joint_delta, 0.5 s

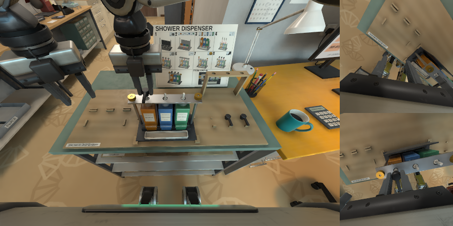R joints 118 0 -104 86 119 -79 79, 381 75 206, 0 0 -100, 3 -100 0, 23. L joints 97 64 -74 125 105 -106 -88, 338 245 221, 0 0 -100, 49 -87 0, 50. Torso joints 389. Base. Head 0 52. Camera 115 0 435, 62 0 -79, 0 -100 0

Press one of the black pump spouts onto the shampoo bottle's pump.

R487498491505488513504489 L499499500498499500498500 B500500500 E501500
